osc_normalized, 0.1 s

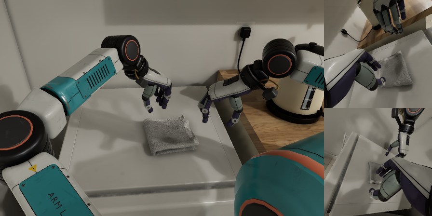R 534 1 157, 0 0 -100, 39 92 0, 50, tips 15 15 122, 21 80 123, 4 80 123, -13 80 120, -28 82 106. L 630 155 142, 2 3 -100, -46 89 2, 29, tips 15 -25 122, 21 -69 123, 4 -70 123, -12 -70 120, -27 -71 108. Camera -15 226 603, 80 -11 -58, -11 -99 3

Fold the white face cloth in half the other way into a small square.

[0.000, 0.000, 0.000, 0.000, 0.000, 0.000, -0.08, 0.000, 0.000, 0.000, 0.000, 0.000, 0.000, 0.000, 0.000, 0.000, 0.000, 0.000, 0.000, 0.000, 0.000, 0.000, 0.077, -0.103, -0.050, 0.011, -0.007, -0.058, 0.50, 0.004, -0.031, -0.012, 0.000, 0.015, -0.003, 0.000, 0.000, 0.000, 0.000, 0.000, 0.000, 0.000, 0.000, 0.000]
